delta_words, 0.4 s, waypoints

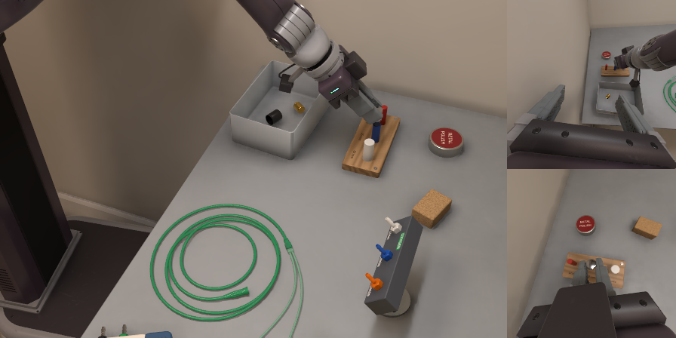R 179 755 886, 65 76 -4, -6 0 -100, 18. L -21 569 1081, 75 63 -21, -43 22 -88, 94. Camera 843, -3 71 70, 100 4 0

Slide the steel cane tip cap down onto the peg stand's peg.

R right 2 down 8 away 2 close 18 L tipaway 0
